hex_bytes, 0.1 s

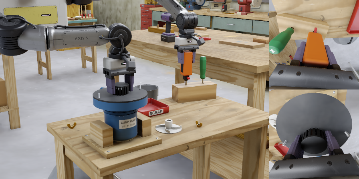R -53 335 1206, 0 100 0, -84 0 -54, 56. L 225 341 1675, 1 100 0, -95 1 -32, 42. Base. Camera 526, 0 27 96, 100 2 0

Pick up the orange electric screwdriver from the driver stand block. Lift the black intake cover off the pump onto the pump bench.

8008007DA8008008008398008007CD800800800A92800800800
